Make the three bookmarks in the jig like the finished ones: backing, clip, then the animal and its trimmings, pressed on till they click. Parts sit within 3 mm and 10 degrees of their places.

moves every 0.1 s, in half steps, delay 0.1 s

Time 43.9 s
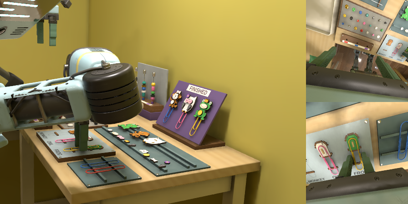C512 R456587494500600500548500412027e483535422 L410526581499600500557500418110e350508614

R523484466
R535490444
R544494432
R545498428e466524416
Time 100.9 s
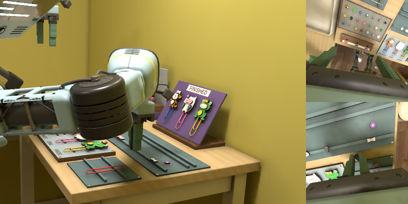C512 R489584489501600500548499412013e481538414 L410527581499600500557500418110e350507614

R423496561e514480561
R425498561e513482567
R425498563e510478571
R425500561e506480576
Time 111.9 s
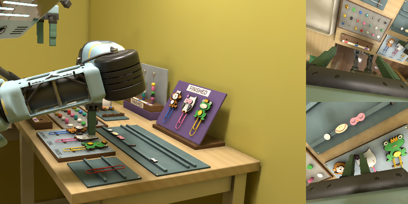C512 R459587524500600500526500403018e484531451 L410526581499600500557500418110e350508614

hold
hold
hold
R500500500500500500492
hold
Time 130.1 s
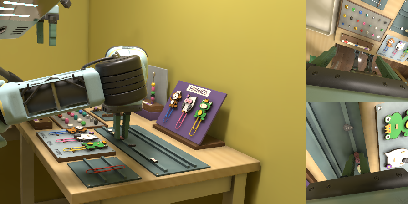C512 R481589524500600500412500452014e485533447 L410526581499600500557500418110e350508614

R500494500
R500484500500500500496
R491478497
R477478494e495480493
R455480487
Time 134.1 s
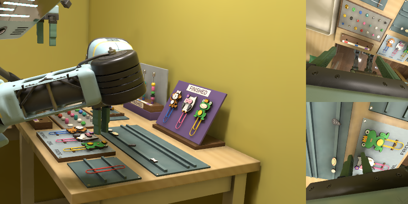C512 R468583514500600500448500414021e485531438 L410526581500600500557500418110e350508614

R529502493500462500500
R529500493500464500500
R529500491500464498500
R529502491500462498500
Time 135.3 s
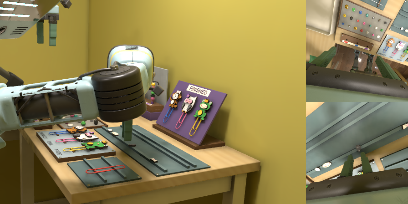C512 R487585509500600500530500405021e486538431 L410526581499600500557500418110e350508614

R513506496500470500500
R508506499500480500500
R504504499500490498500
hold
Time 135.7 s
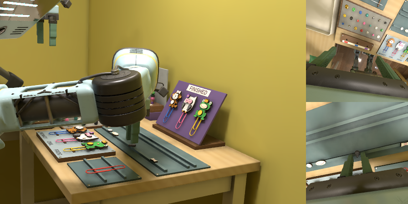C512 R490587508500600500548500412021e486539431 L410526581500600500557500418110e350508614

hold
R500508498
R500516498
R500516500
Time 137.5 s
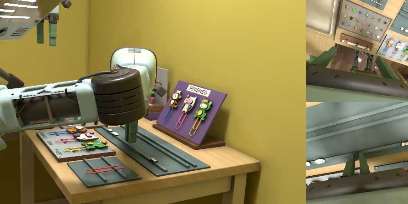C512 R485585508500600500548500412013e486537431 L410526581499600500557500418110e351508614

R407488511
R401492512
R408496509e499482529
R422500509e499484529
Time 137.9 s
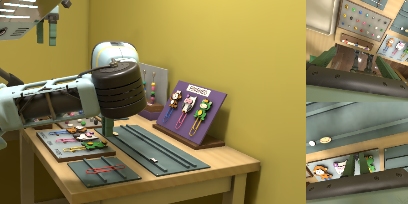C512 R467583511501600500548500412013e486534437 L410526581499600500557500418110e351508614

R440506506e498490527
R460512504e499494518
R480510503500500502500e500500510
hold
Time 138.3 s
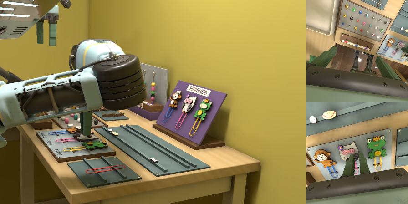C512 R455584512500600500548500412013e485533441 L410526581499600500557500418110e350508614

hold
hold
hold
R500504500
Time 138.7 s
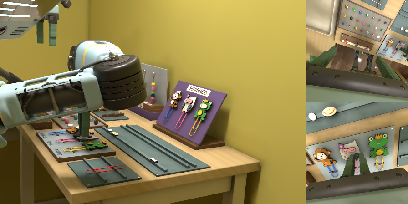C512 R455585512500600500548500412013e485533441 L410526581500600500557500418110e351508614

R500508500500502500500
R500510500
R500508500
hold
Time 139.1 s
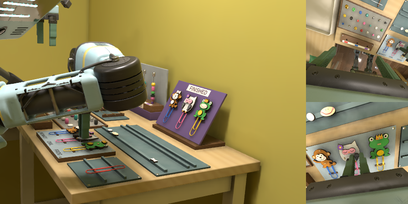C512 R455586512500600500547500412013e486534441 L410526581499600500557500418110e351508614

hold
hold
R500502500
hold
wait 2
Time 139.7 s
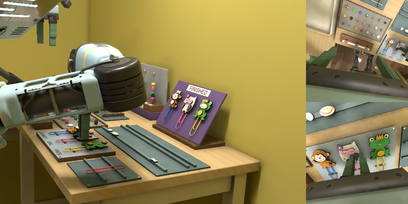C512 R455587512500600500547500412013e486534441 L410526581499600500557500418110e351508614

R500500500500500500510
R500500500500500500509
hold
hold
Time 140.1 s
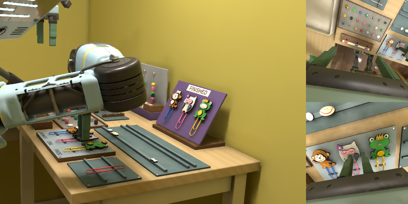C512 R455587512500600500547500412022e486534441 L410526581499600500557500418110e351508614

R500496500
R500490498
R496486503500506500500
R489486508500514500500
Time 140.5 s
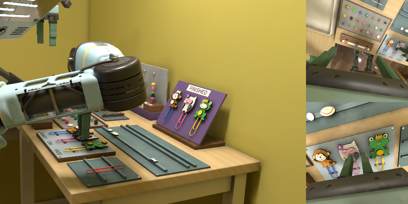C512 R454585512500600500544500410022e486533441 L410526581499600500557500418110e351508614

R480488513500522500500
R470494517500530500500
R472500517500530500500
R480508511500524500500
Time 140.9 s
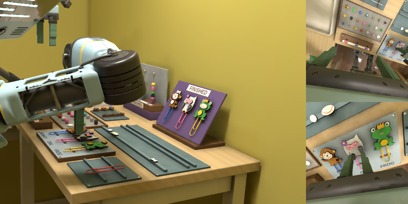C512 R449584515500600500528500404022e485530447 L410526581499600500557500418110e351508614

R491508506500516500500
R496504503e499496504
Re498494500
hold
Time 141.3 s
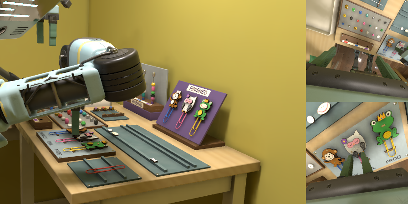C512 R448585516500600500521500402022e484530448 L410527581499600500557500418110e351508614

hold
R500504502500490500500
R499508504500484500500
R499510504500488500500
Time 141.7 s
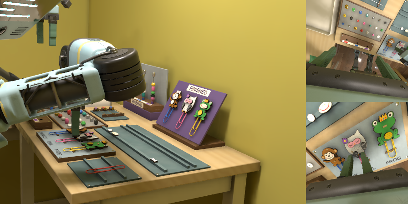C512 R448586517500600500528500404022e485530449 L410526581500600500557500418110e351508614

R498510502
hold
hold
hold
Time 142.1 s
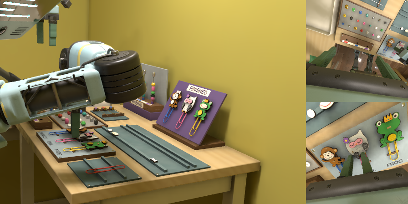C512 R448587517500600500529500404022e485531449 L410526581500600500557500418110e351508614

R502502500
hold
R500502500
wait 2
R500500500500500500487
hold
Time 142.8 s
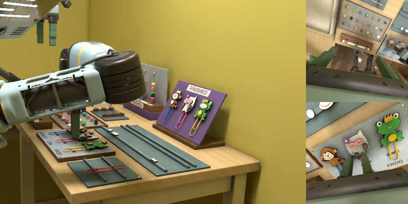C512 R448587517500600500529500404021e485531449 L410526581499600500557500418110e351508614

hold
hold
R500496500
R500486500
R503484504500492500500
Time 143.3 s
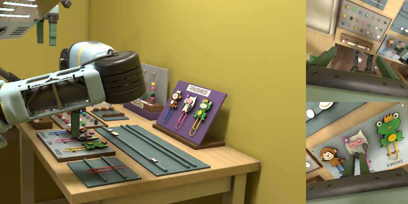C512 R448586517500600500529500404013e485531449 L410526581499600500557500418110e351508614

R508490509500478500500
R512496512500470500500
R512502510500470500500e500500502
R507504507500480500500e499498504
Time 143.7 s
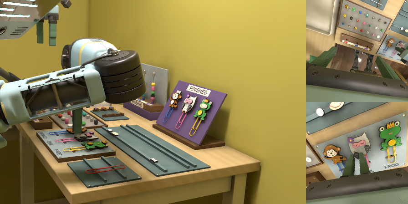C512 R450585519500600500546500411013e485531450 L410526581499600500557500418110e351508614

R503502504500490500500e501504504
R500500500e500504502
hold
hold
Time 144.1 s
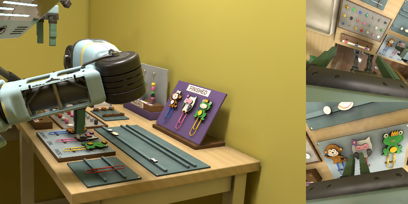C512 R450585519500600500550500414013e485532450 L410527581499600500557500418110e351508614

R500504500
R500510502
R500512502
R500508500
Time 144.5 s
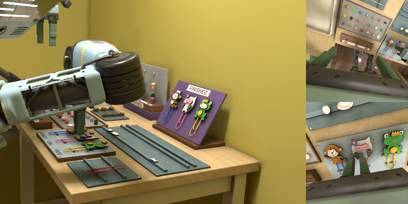C512 R450586519500600500550500413013e485533450 L410526581500600500557500418110e350508614

hold
R500502500
hold
hold
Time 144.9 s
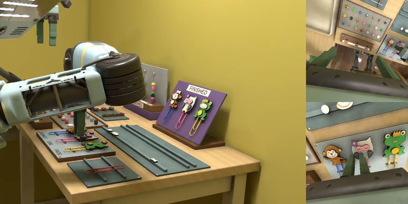C512 R450587519500600500550500413013e485533450 L410526581500600500557500418110e350508614

R500502500500500500510
R500502500500500500503
R500500500
R500490500
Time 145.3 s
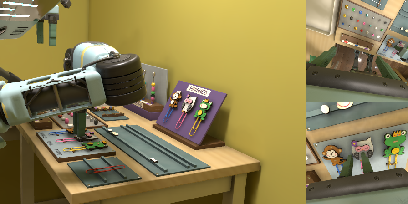C512 R450587519500600500550500413016e485533450 L410526581499600500557500418110e351508614

R502482498
R507484491500504500500
R512492484500506500500
R512500484500506500500
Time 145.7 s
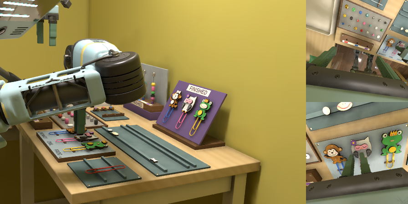C512 R451584518500600500548500412016e485532448 L410526581500600500557500418110e350508614

R510504488500506500500
R505504493
R502502498
hold
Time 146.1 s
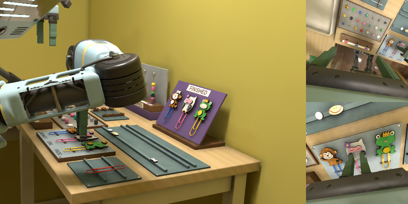C512 R453585516500600500546500411016e485533446 L410526581500600500557500418110e350508614

hold
R500500500500500500506
hold
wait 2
R500504500
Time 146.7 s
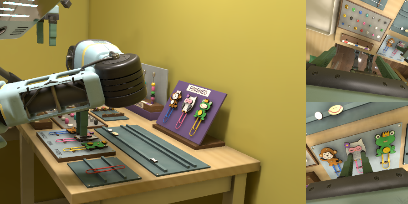C512 R453585516500600500546500411022e485533446 L410526581500600500557500418110e350508614

R500512500
R500518500
R500522498
R500526498
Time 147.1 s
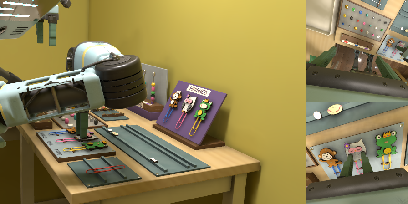C512 R453586516500600501546500411022e486534446 L410526581500600500557500418110e350508614

hold
hold
hold
R502516498
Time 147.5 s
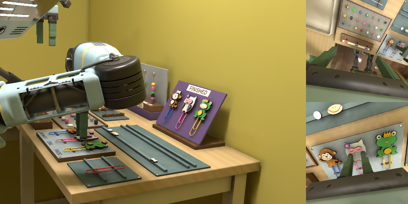C512 R453586516501600501546500411023e486534446 L410526581500600500557500418110e350508614

R502508498e500498498
R502498498e498492498
R504490499
R515486508
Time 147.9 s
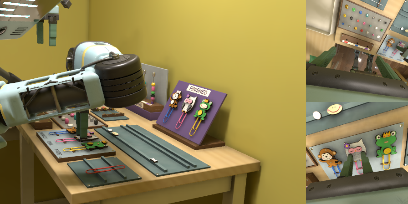C512 R453586516500600500546500411022e485533445 L410526581499600500557500418110e351508614

R527488516500498500500
R527498518
R523506515500498500500
R511512506
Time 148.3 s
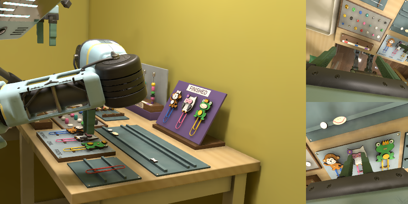C512 R459585519500600500547500412022e486533446 L410526581500600500557500418110e351508614

R502518502
R500522500
R502526498
R502526498
